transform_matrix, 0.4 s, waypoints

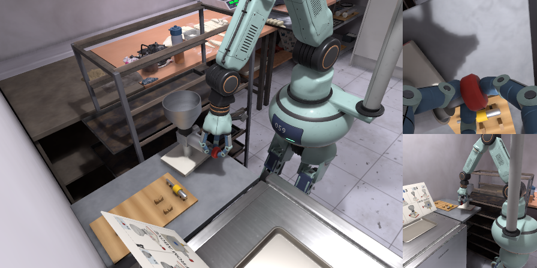R 443 -19 110, 16 1 -99, 72 68 12, 16, tips 0 -15 144, 17 10 146, -13 5 144. Base. Camera 850 489 743, -44 -62 -65, -78 62 -6
matrix: -0.676 0.719 0.162 0.443 0.729 0.684 0.009 -0.019 -0.104 0.124 -0.987 0.110; gripper: 0.016; thumb: 0.000 -0.015 0.144; index: 0.017 0.010 0.146; middle: -0.013 0.005 0.144
base: 0.000 0.000 0.000

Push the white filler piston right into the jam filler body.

matrix: -0.680 0.715 0.163 0.445 0.725 0.688 0.004 -0.034 -0.109 0.121 -0.987 0.110; gripper: 0.021; thumb: 0.000 0.008 0.131; index: -0.021 -0.015 0.111; middle: 0.022 -0.002 0.120
base: 0.000 0.000 0.001
